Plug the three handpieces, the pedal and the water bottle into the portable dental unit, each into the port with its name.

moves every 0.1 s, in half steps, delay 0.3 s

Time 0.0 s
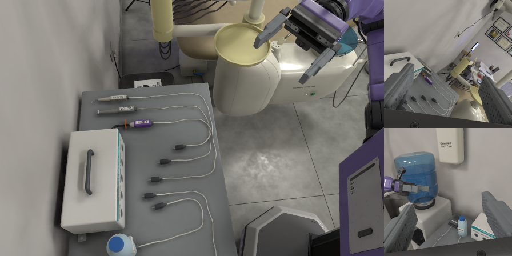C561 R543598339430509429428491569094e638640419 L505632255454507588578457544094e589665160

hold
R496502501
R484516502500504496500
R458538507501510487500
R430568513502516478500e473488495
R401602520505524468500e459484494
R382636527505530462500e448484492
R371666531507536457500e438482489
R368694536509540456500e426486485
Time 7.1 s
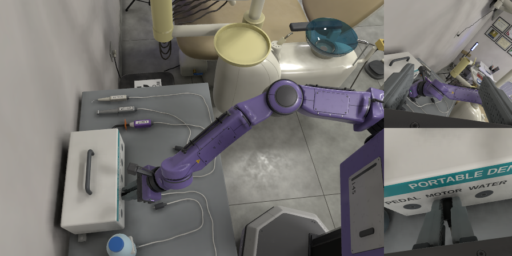C561 R457721314427568492490500599015e564659361 L506631256454507588579457544094e589665160

R492500501
R501500502
R503500501
hold
R502500499
hold
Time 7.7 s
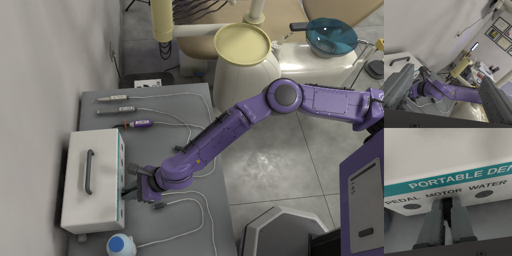C561 R457721314427568492489500599015e564659362 L505632255454507588578457544094e589665160

hold
R502500499500500500517
hold
hold
hold
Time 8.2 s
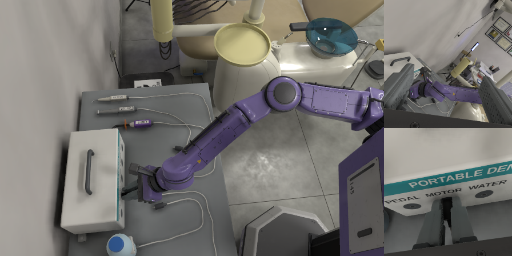C561 R457721314426567492489500599015e564658363 L505632255454507588578457544094e589665160

R503498503
R518490508
R536482517
R557478534
R576484549500502500500
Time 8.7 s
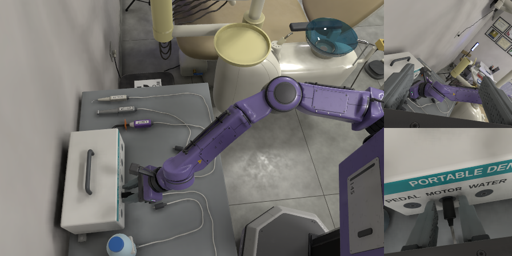C561 R457721314426567492489500599032e564658363 L505632255454507588578457544094e589665160

R586490566500506500500
R591496573500510500500
R591502579499512498500
R592506581499514498500
R591510584501516497500
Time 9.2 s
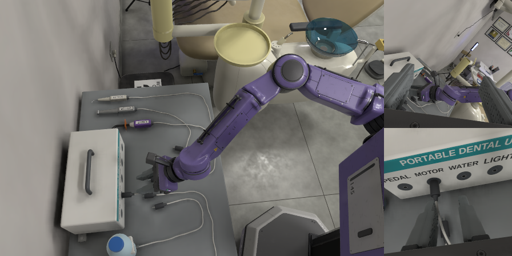C561 R470717322425566493490500600032e569650377 L505632255454507588578457544094e589665160

R591512584501516497500
R586512583500516500500
R581512581500516500500
R571512570500516500500
R560512559501516497500
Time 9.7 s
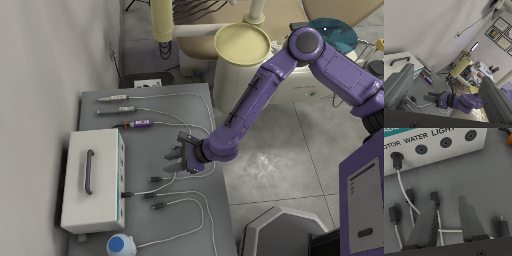C561 R490718340426567501501500600032e581645395 L505632255454507588578457544094e589665160

R544510543501514497500
R531506533502512499500
R516502520500508500500
hold
hold
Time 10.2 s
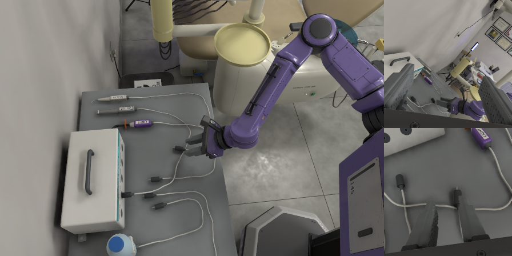C561 R504721354426567509512500599032e593645406 L505632256454507588578457544094e589665160

hold
hold
R488512502500500500494
R476522505500502500500
R462534508
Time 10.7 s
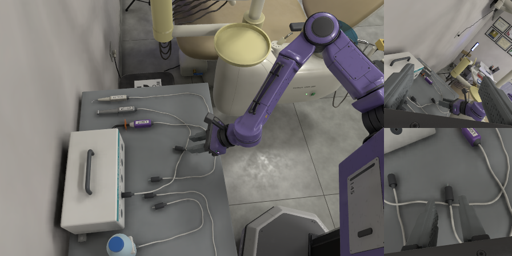C561 R506721357427567511515500599032e594645407 L505632255454507588578457544094e589665160

R456536508500502500500
R460534506500502500500
R468528505
R480520503
R488512502
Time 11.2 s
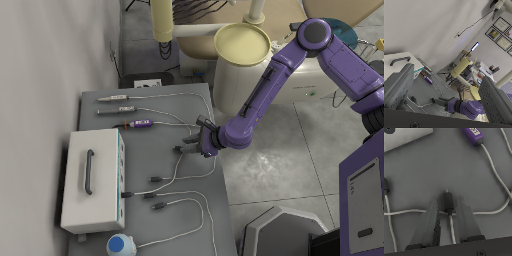C561 R500727358427567512517500599026e590648405 L505632255454507588578457544094e589665160

hold
hold
hold
R500498500500500500474
hold
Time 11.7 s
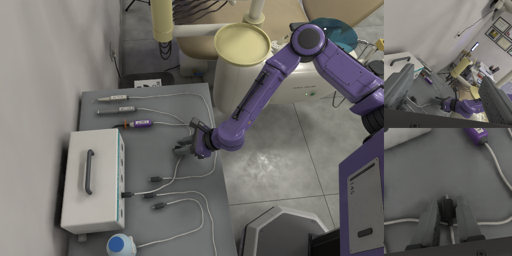C561 R496730358427567513517500599026e587650403 L505632255454507588578457544094e589665160

hold
hold
R498498501
R492482496
R479466489500496500500
R454454474500490500500
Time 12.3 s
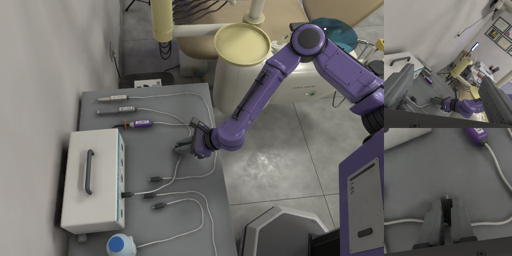C561 R496730358427567513517500599015e587650403 L505632255454507588578457544094e589665160

R428452461500486500500
R403458451500482500500
R390468445500478500500
R391480447500478500500
R396488451501476502500
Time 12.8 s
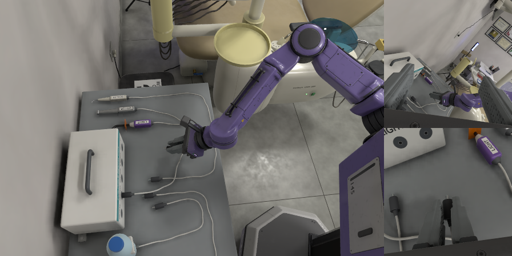C561 R487722354426567508511500599015e585648400 L505632256454507588578457544094e589665160

R413496462499478503500
R429502471499480503500
R451504484499486503500
R469504492501490502500
R484504497
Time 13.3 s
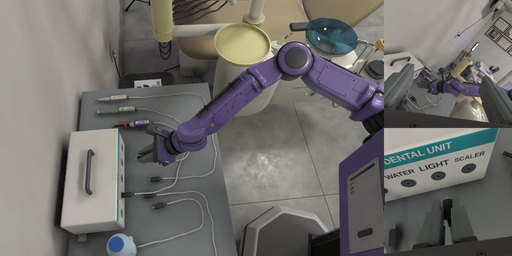C561 R465719343426567496495500600015e573651386 L505632255454507588578457544094e589665160

hold
hold
hold
R494502500
R487502500
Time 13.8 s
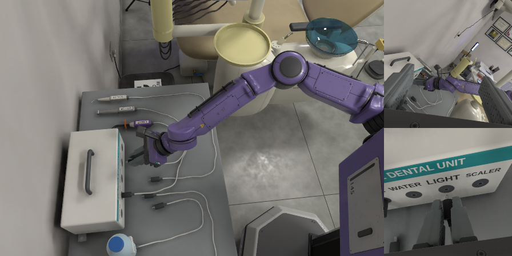C561 R459720341426567492489500599015e570654381 L505632255454507588578457544094e589665160

R481500501
R480500499
R478500498
R478498498
R471498498
R468500499
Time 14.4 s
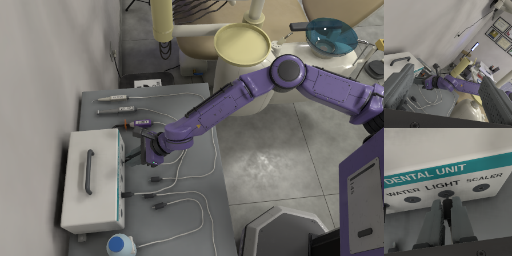C561 R457720341426567492489500599015e569656379 L505632255454507588578457544094e589665160

hold
R472500500500500504500
hold
hold
hold
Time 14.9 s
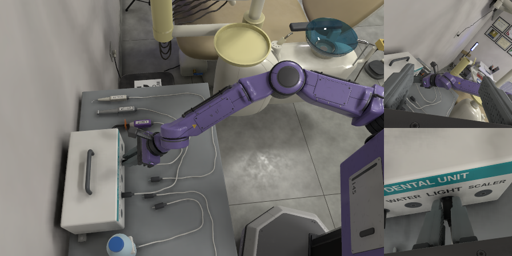C561 R454720341427568492489500599015e568658375 L506631256454507588579457544094e589665160

R492500501
R501500502
R503500501
R503500501
hold
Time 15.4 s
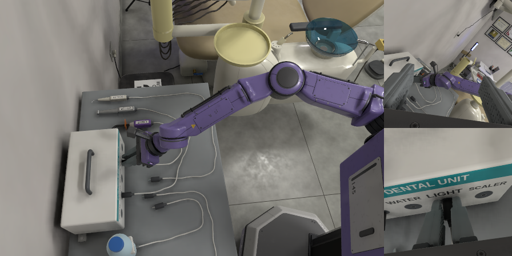C561 R454720341427568492489500599015e568658375 L506631256454507588579457544094e589665160

hold
hold
R503500501500500500517 L501500502
hold
hold
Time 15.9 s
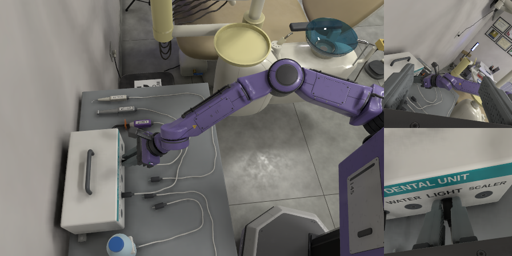C561 R454720341426567492489500599015e568657377 L505632255454507588578457544094e589665160

R500500500 L500500500
R502498499
R518490497
R541480495
R572480488 L502498499
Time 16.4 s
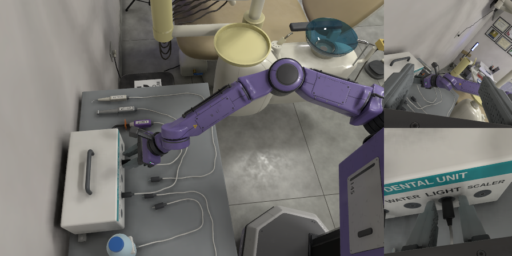C561 R455720341426567492489500599032e568657377 L505632256454507588578457544094e589665160

R595486480
R608500470500498500500
R610512463
R598518466
R581520470
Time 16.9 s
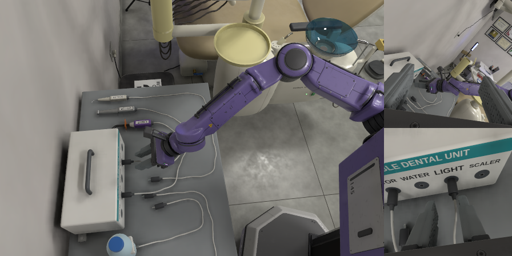C561 R467717339426567492489500599032e573650384 L505632255454507588578457544094e589665160

R559518476500498500500
R541514483
R524508489
hold
hold
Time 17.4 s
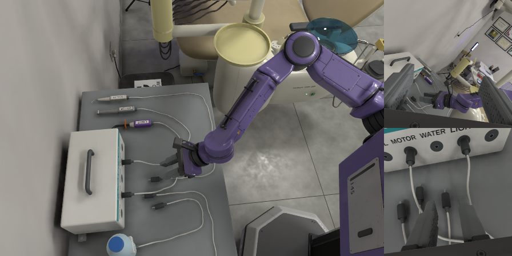C561 R486720332426566491488500599032e578647392 L505632255454507588578457544094e589665160

hold
R487510499
R475522496
R462536495
R456540495
R458538496
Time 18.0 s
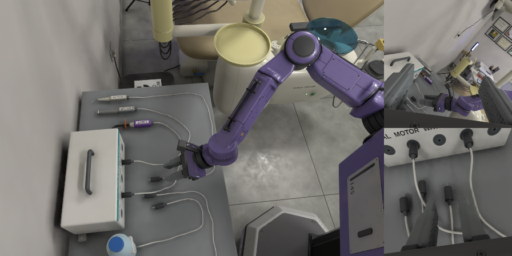C561 R487721331426566491488500599032e578647392 L505632255454507588578457544094e589665160

R466530495
R478520498
R487512499
hold
hold
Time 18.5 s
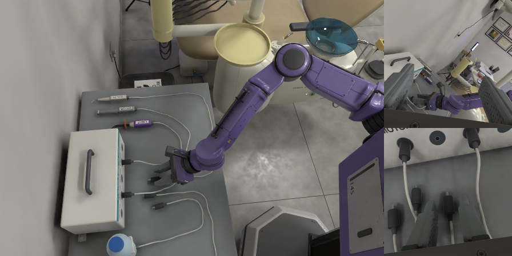C561 R479729330426567491488500599032e573654387 L505632255454507588578457544094e589665160

hold
R501500502500500500468
hold
hold
hold
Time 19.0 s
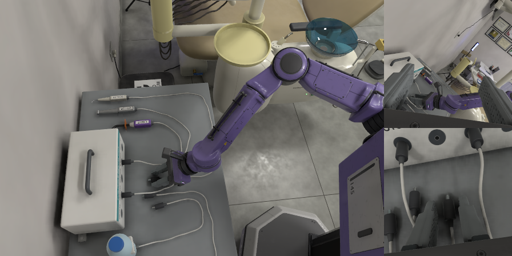C561 R477731330426567491488500599032e573655385 L505632255454507588578457544094e589665160

R500498500
R501480502
R498458505
R489434521
R479426540
R462440571500502500500
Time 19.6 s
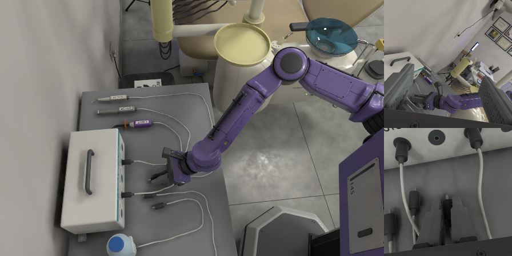C561 R477730330426567491488500599015e573655386 L505632255454507588578457544094e589665160

R450462595
R442488603
R441502594
R444514568
R450518542
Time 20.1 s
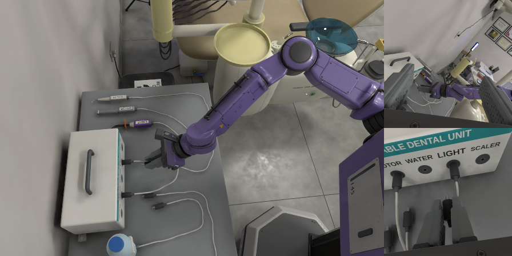C561 R471718341426567491488500599015e576648389 L505632255454507588578457544094e589665160

R460516519
R472510506
hold
R496500500500502500500
R500500500
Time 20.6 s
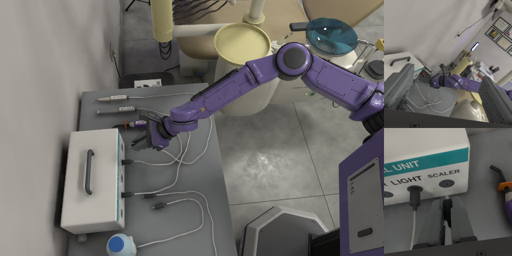C561 R459720355426567491489500599015e574654387 L505632255454507588578457544094e589665160

hold
hold
R491500499
R484500497
R480500497
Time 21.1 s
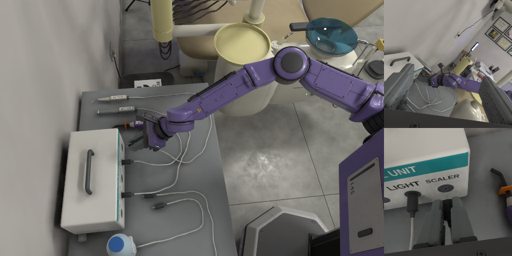C561 R458720355426567492489500599015e573655386 L505632255454507588578457544094e589665160

R478500499
R478500498
R476500498
R471500498
R468500499
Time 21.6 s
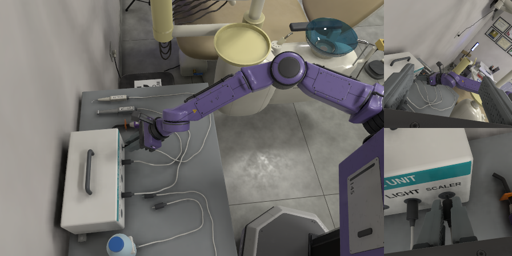C561 R454721354426567492489500599015e571657383 L505632255454507588578457544094e589665160

R470500498
R471502498
hold
hold
hold
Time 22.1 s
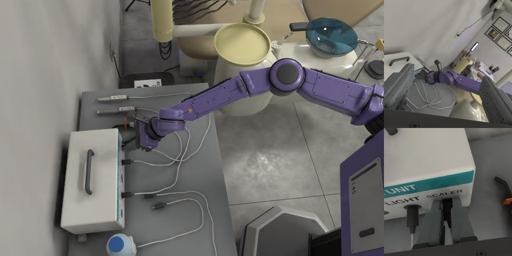C561 R452721354427568492489500599015e569660379 L506631256454507588579457544094e589665160

R489500500
R500500500
R503500501
R503500501500500504500
hold
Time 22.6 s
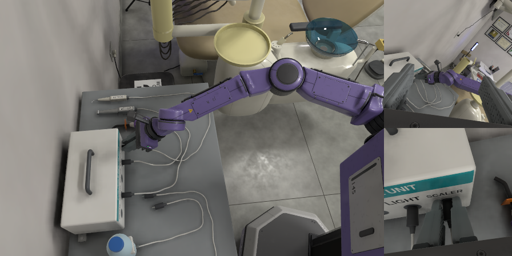C561 R452721354427568492489500599015e569659379 L506631256454507588578457544094e589665160

hold
R501500502 L501500502
hold
hold
R501500502500500500517
